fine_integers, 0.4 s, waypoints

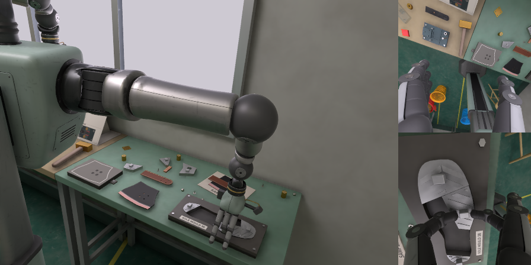R 213 -574 30, -10 4 -99, -95 28 11, 21, tips 0 -21 128, 23 85 142, 0 18 131, -23 85 143. L 446 190 395, 0 0 -100, 0 -100 0, 126, tips 0 76 145, 23 -74 147, 0 -74 147, -23 -74 147. Base. Camera -495 -558 701, 90 14 -42, 19 -98 8
21309,-57413,3047,18448,-24702,-1398,2068,0,-2074,12830,2303,8503,14250,0,1763,13096,-2303,8503,14250,44621,19035,39486,-31405,-8,37,12610,0,7574,14486,2303,-7403,14656,0,-7403,14656,-2303,-7403,14656,0,0,0

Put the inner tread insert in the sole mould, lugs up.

21724,-56726,4923,18631,-24407,-1246,2003,0,-1975,12935,2303,10070,13084,0,1791,13092,-2303,10070,13084,44622,19034,39489,-31408,-9,32,12610,0,7574,14486,2303,-7403,14656,0,-7403,14656,-2303,-7403,14656,-1,-2,5
